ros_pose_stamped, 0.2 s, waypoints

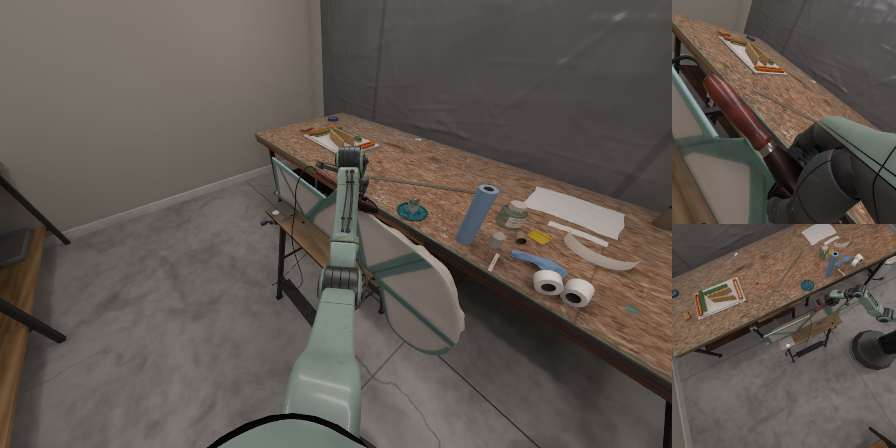R 710 -468 1064, 14 4 -99, 55 -83 4, 41, tips 20 36 148, 27 90 149, 5 102 149, -16 97 145. Base. Head -31 40. Camera 102 -44 1558, 65 -39 -65, -52 -86 0
pose: {position: {x: 0.7104, y: -0.4675, z: 1.0640}, orientation: {x: -0.954, y: -0.290, z: -0.074, w: 0.001}}
gripper: {position: 0.0408}
thumb: {thumb_x: 0.0200, thumb_y: 0.0359, thumb_z: 0.1478}
index: {index_x: 0.0267, index_y: 0.0902, index_z: 0.1492}
middle: {middle_x: 0.0053, middle_y: 0.1015, middle_z: 0.1490}
ring: {ring_x: -0.0163, ring_y: 0.0968, ring_z: 0.1450}
base: {forward: 0.0000, left: 0.0000, turn_left: 0.000}
head: {pan: -0.542, tilt: 0.704}

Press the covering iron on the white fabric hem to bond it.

pose: {position: {x: 0.6997, y: -0.4696, z: 1.0618}, orientation: {x: -0.956, y: -0.285, z: -0.071, w: 0.004}}
gripper: {position: 0.0264}
thumb: {thumb_x: 0.0208, thumb_y: 0.0647, thumb_z: 0.1369}
index: {index_x: 0.0257, index_y: 0.0800, index_z: 0.1474}
middle: {middle_x: 0.0066, middle_y: 0.0908, middle_z: 0.1475}
ring: {ring_x: -0.0155, ring_y: 0.0904, ring_z: 0.1443}
head: {pan: -0.543, tilt: 0.704}
